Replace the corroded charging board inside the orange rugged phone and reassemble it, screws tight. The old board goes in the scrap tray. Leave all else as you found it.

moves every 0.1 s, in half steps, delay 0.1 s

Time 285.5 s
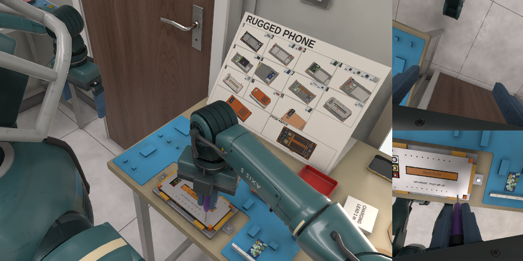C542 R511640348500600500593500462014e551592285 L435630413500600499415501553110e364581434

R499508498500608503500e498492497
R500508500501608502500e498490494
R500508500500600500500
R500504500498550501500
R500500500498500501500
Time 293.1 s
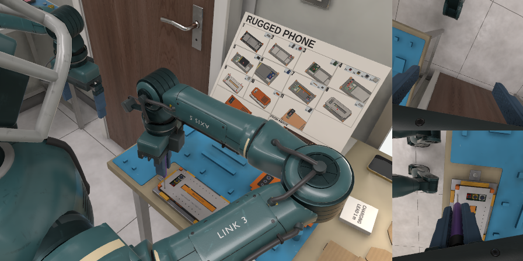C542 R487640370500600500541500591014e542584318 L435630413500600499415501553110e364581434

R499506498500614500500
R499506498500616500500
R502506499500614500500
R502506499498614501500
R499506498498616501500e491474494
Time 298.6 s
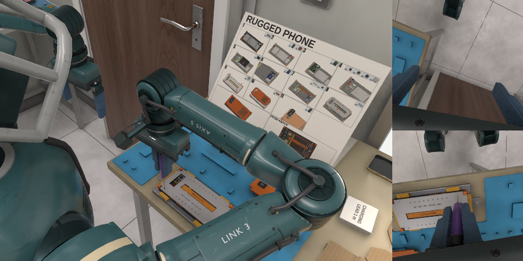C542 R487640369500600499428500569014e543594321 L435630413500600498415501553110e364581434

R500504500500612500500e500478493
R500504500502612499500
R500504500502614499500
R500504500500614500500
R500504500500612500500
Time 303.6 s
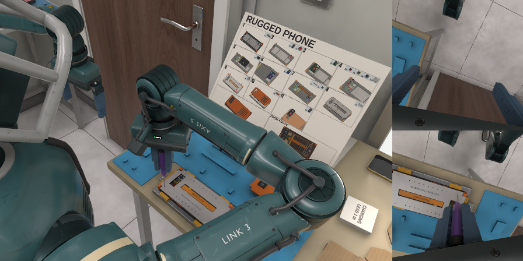C542 R487638369500600500402500520014e543595321 L435630413500600498415501553110e364581434

R500514500500492500500
R500510500500504500500
R500506500500546500500
R500506500500588500500
R500506500500612500500
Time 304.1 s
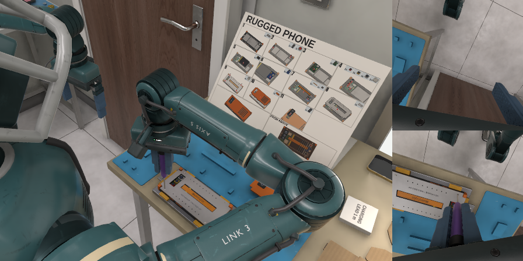C542 R487640369500600500404500528014e543596321 L435630413500600499415501553110e364581434

R500506500501614502500
R500506500501616502500
R500506500500616500500e501478492
R500506500500616500500
R500506500500614500500
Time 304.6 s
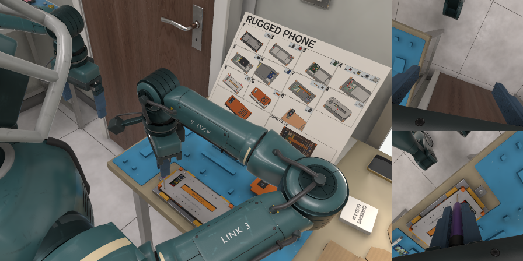C542 R487640369500600500474500597014e543592320 L435630413500600499415501553110e364581434

R500506500500616500500
R500506500500614500500
R500508500500616500500
R502508499500616500500e497476492
R502508499500616500500
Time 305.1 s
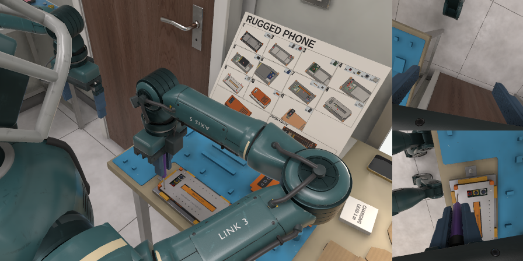C542 R487640369500600500562500579014e543587319 L435630413500600499415501553110e364581434

R502508499500616500500
R502508499500616500500
R502508499500616500500
R500508500500616500500
R500508500499616498500e490472497
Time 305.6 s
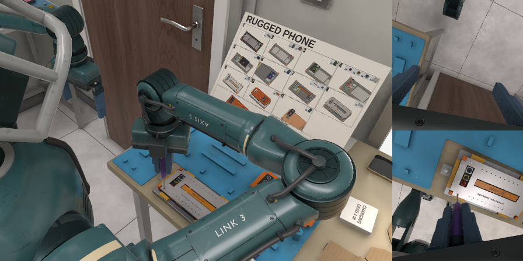C542 R487640369500600500597500476014e541581317 L435630413500600499415501553110e364581434

R500508500499616498500e489470498
R502508499500616500500e489472495
R500508497500616500500
R500506497498606501500
R499496498498556501500
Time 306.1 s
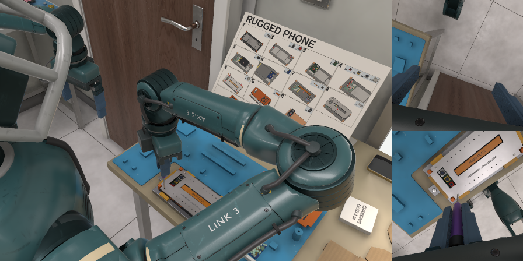C542 R487640369500600500529500404014e539574316 L435630413500600499415501553110e364581434

R500486500497492500500
R500486500499438498500
R500494500500404500500
R500498500501390502500
R500500500500386500500e508524507
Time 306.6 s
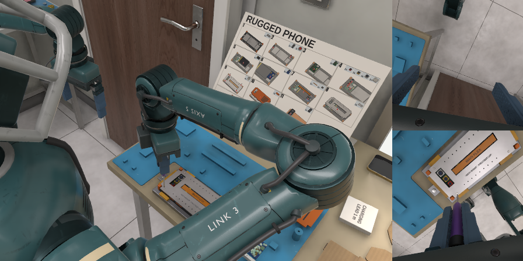C542 R487638369500600499543499410014e539575316 L435630413500600498415501553110e364581434

R500500500500388500500
R500500500500388500500
R501500502500386500500
R500500500500384500500
R500500500500386500500e505520504
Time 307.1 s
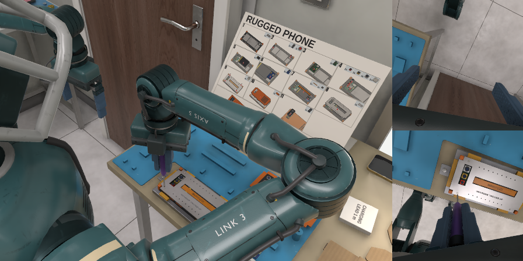C542 R487638369500600500600500491014e541582318 L435630413500600499415501553110e364581434

R500500500500386500500
R500500500500386500500
R500500500500384500500
R500502500500384500500
R500500500500386500500e500518507
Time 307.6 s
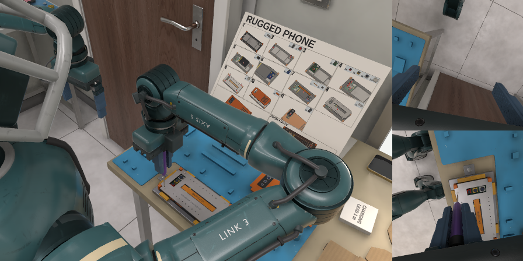C542 R487638369500600500558500582014e543588319 L435630413500600498415501553110e364581434

R500500500500384500500
R500500500499386498500
R500500500499386498500
R500500500500386500500e499516506
R500502500500384500500
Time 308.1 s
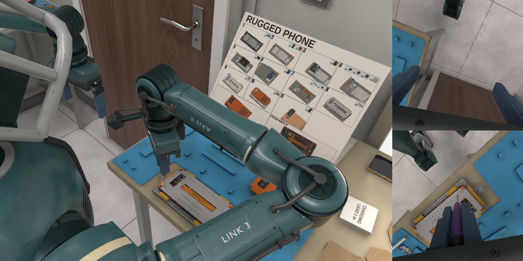C542 R487638369500600500468500595014e543594321 L435630413500600499415501553110e364581434

R500502500499386498500
R498502501499386498500e500500503
R498502501498394501500e499488498
R500500500500430500500
hold
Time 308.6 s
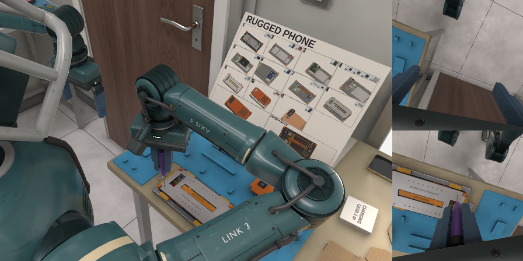C542 R487638369500600499401500512014e543595322 L435630413500600499415501553110e364581434

R502500499500496500500
hold
R500500500
R500500500500498500500
R500506500500494500500
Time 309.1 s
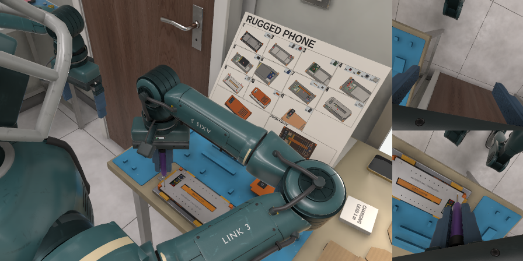C542 R487638369500600499400500500014e543595321 L435630413500600498415501553110e364581434

R499512498500490500500
R499514498500492500500
R500510500500504500500
R500506500500546500500
R500506500500588500500e499484496
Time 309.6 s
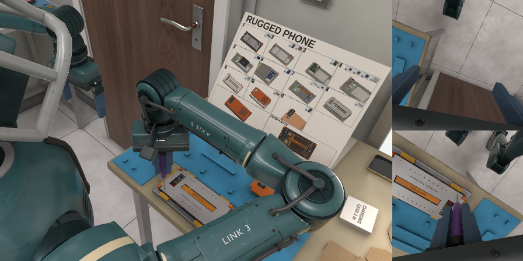C542 R487640369500600500400500495014e543596321 L435630413500600499415501553110e364581434

R500506500500610500500
R502506499500614500500
R503508500500618500500
R503508500500616500500
R502506499500614500500e498480494
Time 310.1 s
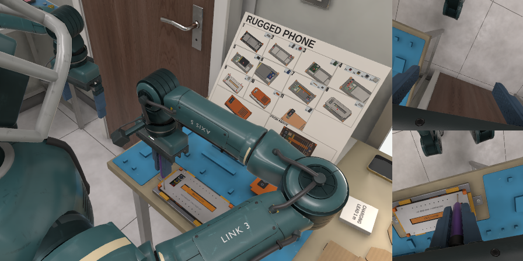C542 R487640369500600500437500578014e543592320 L435630413500600499415501553110e364581434

R502506499500616500500
R500508500500616500500
R500508500500616500500
R500508500500616500500e496478495
R502508499500616500500e495474494
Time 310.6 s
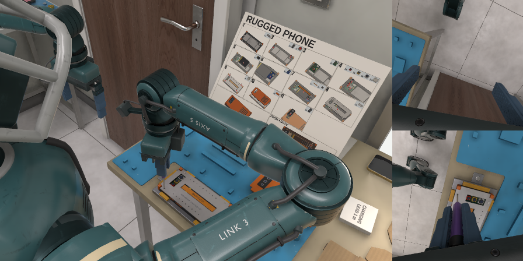C542 R487640369500600500534500594014e543587319 L435630413500600499415501553110e364581434

R502508499500618500500
R502508499500616500500
R502508499498616501500
R502508499498616501500
R499508498500614500500e490474497
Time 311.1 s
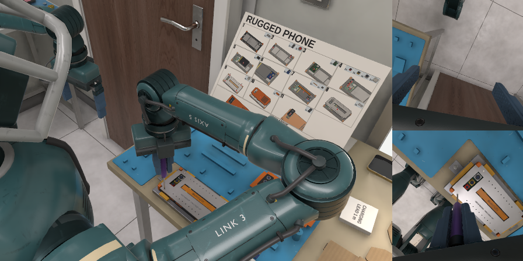C542 R487640369500600500596500527014e541581317 L435630413500600499415501553110e364581434

R499508498499618498500e487470499
R500508500499616498500e489472498
R502508499498616501500e489474495
R502508499500614500500
R500508497500616500500
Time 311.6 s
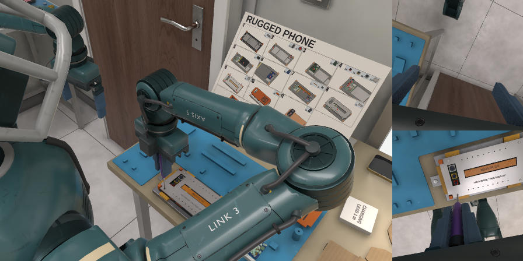C542 R487640369500600500565500424014e539574316 L435630413500600499415501553110e364581434

R499508498500614500500
R499506498498604501500
R502496499498554501500
R502486499498494501500
R500486500500438500500
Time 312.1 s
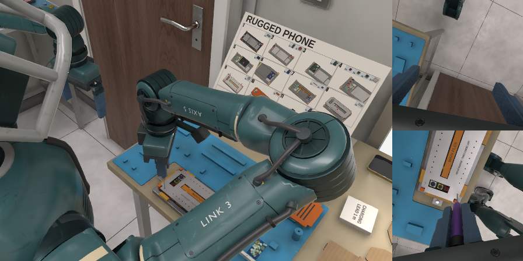C542 R487640369500600500485500401014e536568315 L435630413500600498415501553110e364581434

R498494501500404500500
R500498500500390500500e510524507
R500500500500386500500
R500500500500386500500
R500500500500388500500
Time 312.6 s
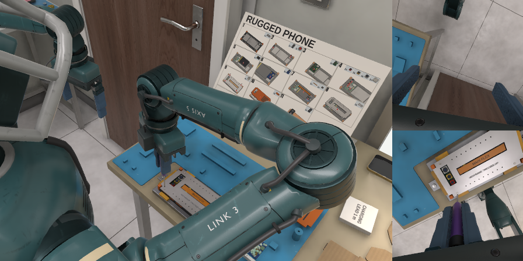C542 R487638369500600499561500421014e539573316 L435630413500600499415501553110e364581434

R500500500500388500500
R500500500500386500500e506522505
R500500500500386500500
R500500500500386500500
R500502500500386500500
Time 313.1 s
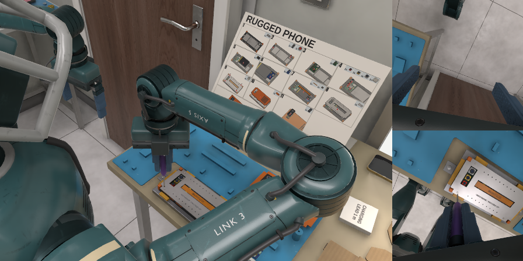C542 R487638369500600499599500512014e541580317 L435630413500600498415501553110e364581434

R500500500500386500500
R500500500500386500500e504520505
R500500500500384500500
R500500500500386500500
R500500500500386500500
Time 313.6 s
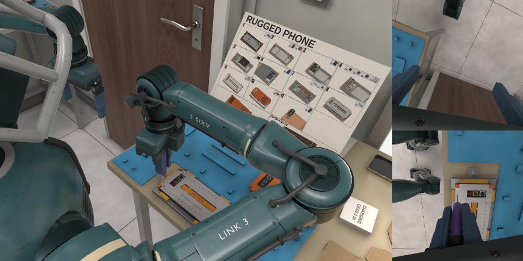C542 R487638369500600500539500592014e543587319 L435630413500600498415501553110e364581434

R500500500500386500500e502518506
R498500501500386500500
R500502500499384498500
R500502500499384498500
R500502500500386500500
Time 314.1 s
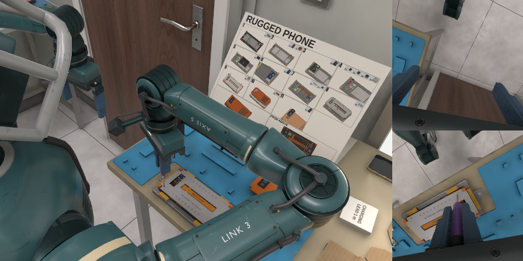C542 R487638369500600500440500580014e543593321 L435630413500600499415501553110e364581434

R498502501500394500500e499516506
R500502500499430498500
hold
hold
hold
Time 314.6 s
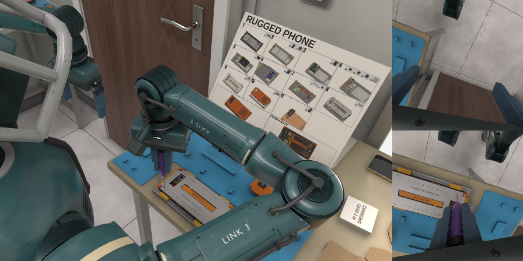C542 R487639369500600499402501521014e543596322 L435630413500600498415501553110e364581434

R501506502501486502500
R501512504500472503500
R500512503498478501500
R501508502499500498500
R500506500502544499500
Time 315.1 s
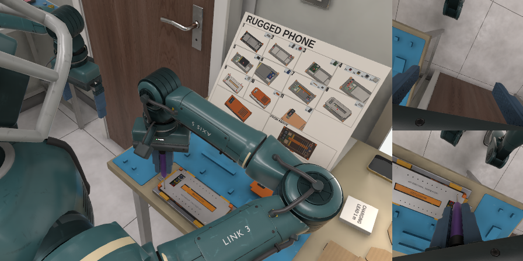C542 R487640370499600499400499508014e543598322 L435630413500600498415501553110e364581434

R500506500502584499500
R500506500500606500500e501482494
R500506500500612500500
R502506499501612502500
R502506499501612502500
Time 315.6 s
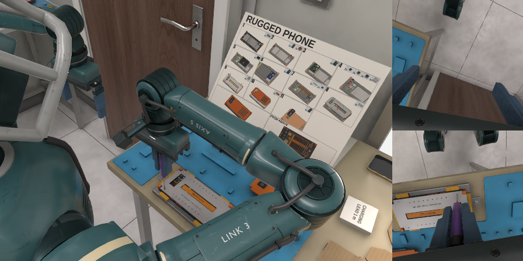C542 R487640370500600499422501562014e543595321 L435630413500600499415501553110e364581434

R500506500500612500500
R500506500500612500500
R500506500500612500500e498480494
R500506500501612502500
R500506500502610499500
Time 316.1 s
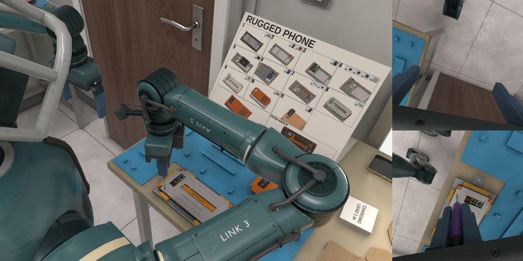C542 R487640370500600499521501598014e543591320 L435630413500600499415501553110e364581434

R500506500502610499500
R500506500502610499500
R500506500501612502500e497478492
R501506502501612502500
R500506500500612500500
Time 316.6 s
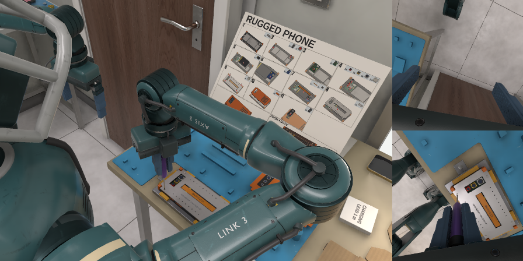C542 R487640370500600500593500537014e542585319 L435630413500600499415501553110e364581434

R502506499499610498500
R502506499499612498500
R502506499500612500500
R500506500500610500500e491472494
R500506500500610500500
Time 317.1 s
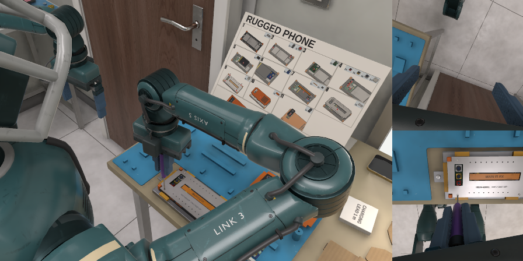C542 R487640370500600499586500449014e541580317 L435630413500600499415501553110e364581434

R499506498499612498500
R500506497499612498500
R499504498500602500500
R500494500500550500500
R500486500500492500500
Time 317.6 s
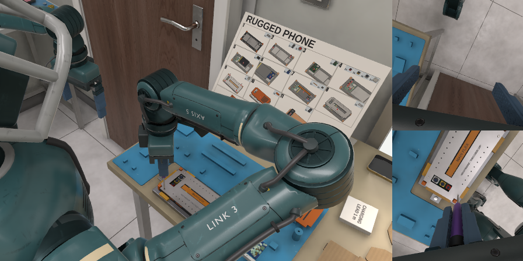C542 R487640370500600500497500400014e538573316 L435630413500600499415501553110e364581434

R500486500500442500500
R500494500500412500500
R500498500500400500500
R500500500500396500500
R500500500500394500500e506520505
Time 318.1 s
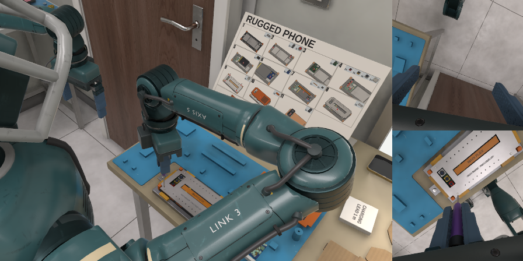C542 R487638370500600500537500407014e540576317 L435630413500600498415501553110e364581434

R500500500500396500500
R500500500500394500500
R502500499500394500500
R500500500500396500500
R501500502500396500500
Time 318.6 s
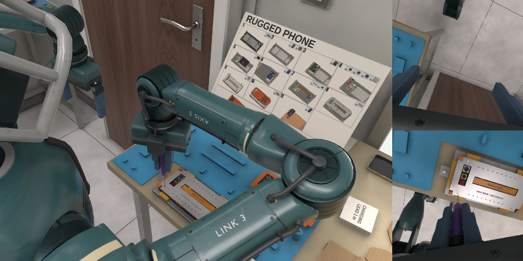C542 R487638370500600500597500477014e542582318 L435630413500600499415501553110e364581434

R501500502499396498500e504514505
R500500500500394500500
R500502500500394500500
R500502500500396500500
R500502500500394500500
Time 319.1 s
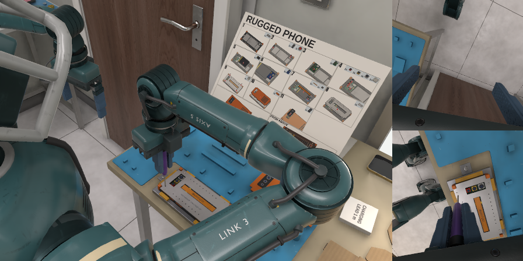C542 R487638370500600500568500573014e543588319 L435630413500600498415501553110e364581434

R500502500500402500500
R500502500500438500500
R500500500499476498500
hold
R498500501500500500500
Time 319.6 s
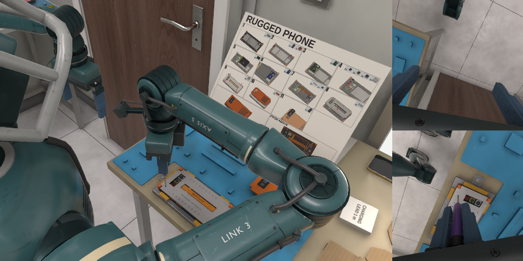C542 R487638370500600500508500600014e543592320 L435630413500600498415501553110e364581434

hold
R499506498500508500500
R498512497500514500500
R496512498500512500500
R497508500
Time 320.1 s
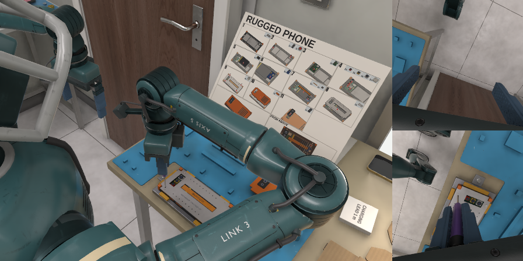C542 R487640369500600500513500599014e543592321 L435630413500600498415501553110e364581434

hold
hold
hold
R502502499
R500500497
hold
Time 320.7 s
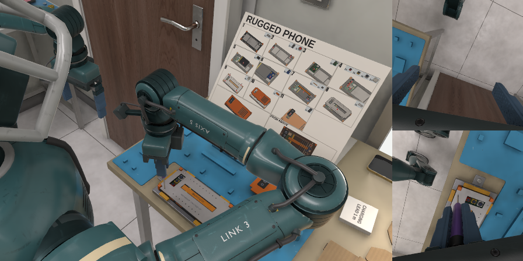C542 R487640369500600500515500599014e543593321 L435630413500600498415501553110e364581434

R500504500
hold
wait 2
R500502500500494500500
R500500500500490500500
hold
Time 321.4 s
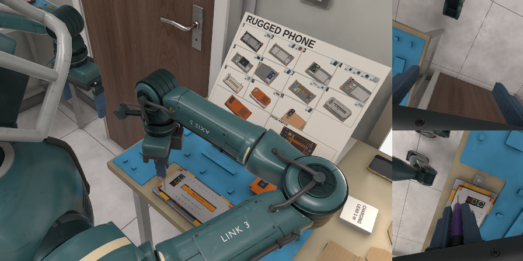C542 R487640369500600500514500599014e543593321 L435630413500600499415501553110e364581434

R500504500
hold
hold
R501502502500510500500e500492497
R501500502500518500500
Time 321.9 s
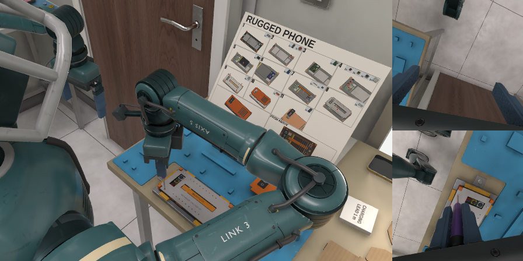C542 R487640369500600500511500599014e543593321 L435630413500600499415501553110e364581434

R501502502500514500500
R500504500
hold
hold
R500502500500496500500
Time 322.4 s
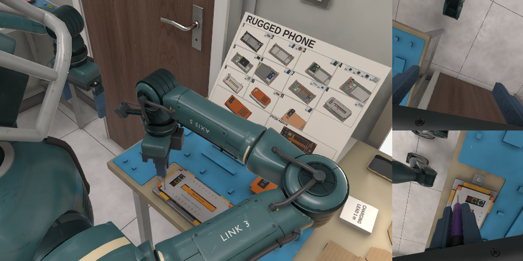C542 R487640369500600500519500598014e543592320 L435630413500600499415501553110e364581434

R500500500500490500500
hold
R500504500
hold
hold
R500502500500492503500
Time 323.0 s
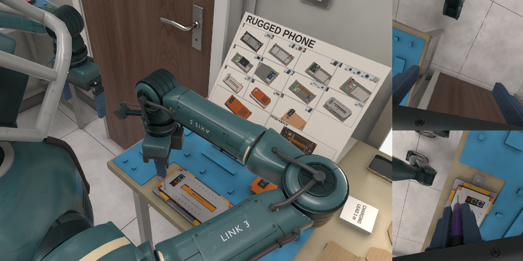C542 R487640369500600500515500599014e543592320 L435630413500600499415501553110e364581434

R500500500500488503500
R499500498500490500500
R497504500
hold
R500504500
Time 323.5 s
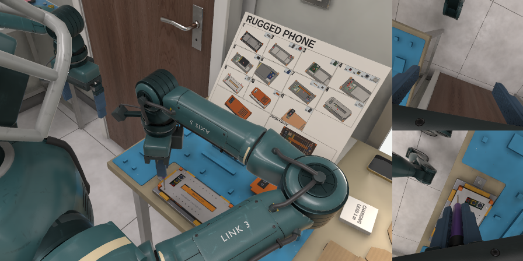C542 R486640369500600500509500600014e543592321 L435630413500600499415501553110e364581434

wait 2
R500494500
R500484500500494500500
R500484500500458500500
R502494499500420500500
R502500499498400501500
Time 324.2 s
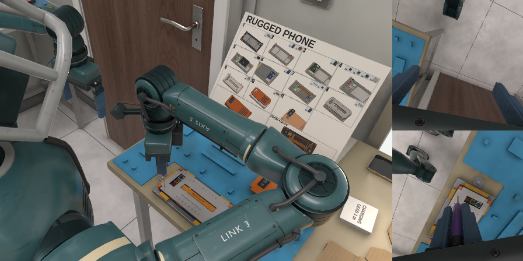C542 R487638369500600500497500600014e543592321 L435630413500600498415501553110e364581434

R502500499499398498500
R500500500500398500500e500510503
R500502500500396500500
R502502499500396500500e498502501
R500502500500404500500e500490497
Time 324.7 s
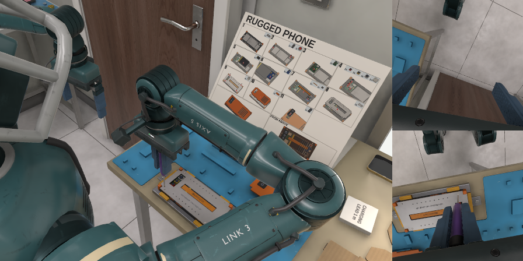C542 R487638369500600500418500558014e543596321 L435630413500600498415501553110e364581434

R500500500500440500500
R500500500500476500500
hold
hold
R502508499500490500500
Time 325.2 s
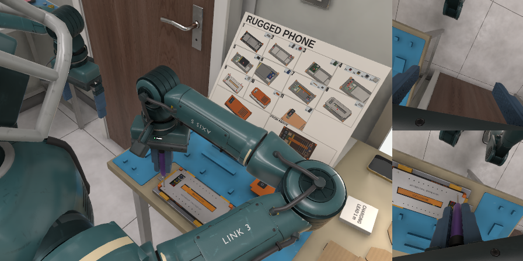C542 R487638369500600500401500515014e543595321 L435630413500600498415501553110e364581434

R502514499500480500500
R500512500
R500508500
R500504500500498500500
R500502500
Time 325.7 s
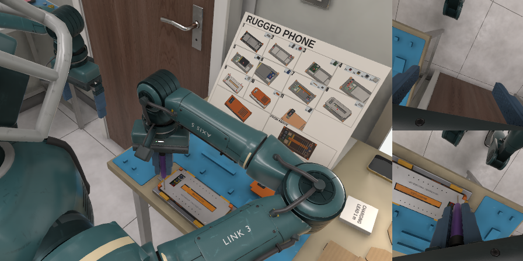C542 R487640369500600500400500506014e544597321 L435630413500600498415501553110e364581434

hold
hold
R500504500500542500500
R500504500500584500500
R501506502500602500500e499482496
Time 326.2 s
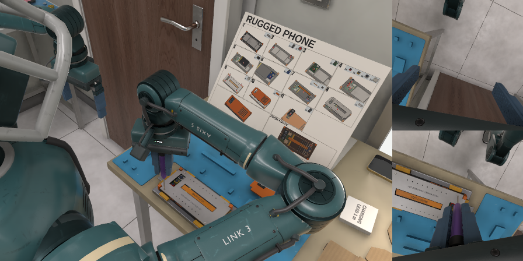C542 R487641369500600500403500524014e544597321 L435630413500600499415501553110e364581434

R501506502500602500500
R501506502500602500500
R501508502500602500500
R501508502500602500500
R501508502500604500500e499484496
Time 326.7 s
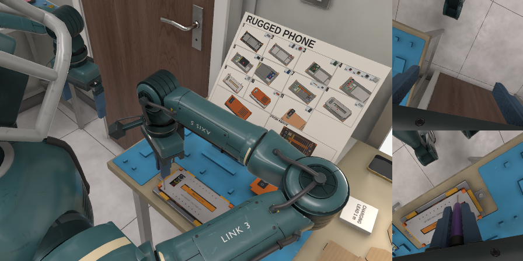C542 R487641369500600500460500592014e543592320 L435630413500600499415501553110e364581434

R503510500500604500500e498482494
R502510499500602500500e498482494
R502508499498604501500
R502508499498604501500
R500508500500604500500
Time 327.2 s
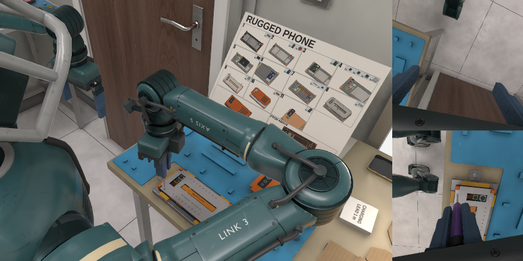C542 R487641369500600500549500587014e543588319 L435630413500600499415501553110e364581434

R500508500500602500500
R502508499500604500500
R502508499500596500500e496480495
R502504499500548500500
R500500500500498500500
